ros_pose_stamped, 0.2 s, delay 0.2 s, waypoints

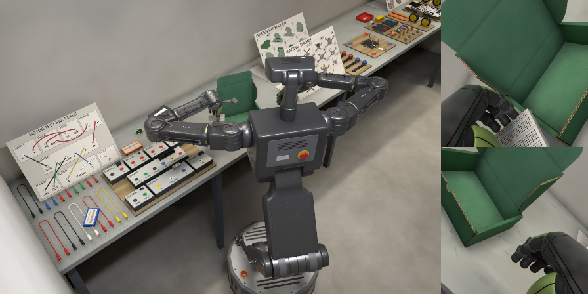R 419 -141 978, -1 -1 -100, 77 64 -1, 75, tips 15 2 124, 21 92 126, 4 92 125, -13 93 121, -28 93 108. L 397 218 977, 0 -1 -100, -97 23 0, 50, tips 15 -17 124, 21 -83 125, 4 -83 126, -12 -81 121, -28 -79 109. Base. Camera -1082 425 2212, 71 -10 -69, -17 -98 -3
right_pose: {position: {x: 0.4187, y: -0.1409, z: 0.9783}, orientation: {x: -0.422, y: -0.906, z: 0.006, w: 0.004}}
right_gripper: {position: 0.0752}
right_thumb: {thumb_x: 0.0153, thumb_y: 0.0016, thumb_z: 0.1244}
right_index: {index_x: 0.0212, index_y: 0.0917, index_z: 0.1255}
right_middle: {middle_x: 0.0040, middle_y: 0.0918, middle_z: 0.1253}
right_ring: {ring_x: -0.0127, ring_y: 0.0927, ring_z: 0.1213}
right_little: {little_x: -0.0275, little_y: 0.0934, little_z: 0.1077}
left_pose: {position: {x: 0.3969, y: 0.2180, z: 0.9766}, orientation: {x: 0.619, y: -0.786, z: 0.001, w: 0.003}}
left_gripper: {position: 0.0505}
left_thumb: {thumb_x: 0.0151, thumb_y: -0.0171, thumb_z: 0.1242}
left_index: {index_x: 0.0208, index_y: -0.0826, index_z: 0.1252}
left_middle: {middle_x: 0.0042, middle_y: -0.0826, middle_z: 0.1256}
left_ring: {ring_x: -0.0122, ring_y: -0.0815, ring_z: 0.1212}
left_little: {little_x: -0.0277, little_y: -0.0788, little_z: 0.1095}
base: {forward: 0.0000, left: 0.0000, turn_left: 0.000}

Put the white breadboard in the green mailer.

right_pose: {position: {x: 0.4189, y: -0.1419, z: 0.9782}, orientation: {x: -0.422, y: -0.906, z: 0.006, w: 0.004}}
right_gripper: {position: 0.0754}
right_thumb: {thumb_x: 0.0152, thumb_y: 0.0017, thumb_z: 0.1243}
right_index: {index_x: 0.0214, index_y: 0.0908, index_z: 0.1254}
right_middle: {middle_x: 0.0040, middle_y: 0.0920, middle_z: 0.1254}
right_ring: {ring_x: -0.0127, ring_y: 0.0923, ring_z: 0.1213}
right_little: {little_x: -0.0276, little_y: 0.0931, little_z: 0.1077}
left_pose: {position: {x: 0.4343, y: 0.1077, z: 0.9581}, orientation: {x: 0.759, y: -0.651, z: 0.003, w: 0.007}}
left_gripper: {position: 0.0359}
left_thumb: {thumb_x: 0.0156, thumb_y: -0.0302, thumb_z: 0.1223}
left_index: {index_x: 0.0207, index_y: -0.0752, index_z: 0.1255}
left_middle: {middle_x: 0.0043, middle_y: -0.0789, middle_z: 0.1249}
left_ring: {ring_x: -0.0122, ring_y: -0.0807, ring_z: 0.1211}
left_little: {little_x: -0.0278, little_y: -0.0788, little_z: 0.1095}
base: {forward: 0.0000, left: -0.0001, turn_left: 0.000}
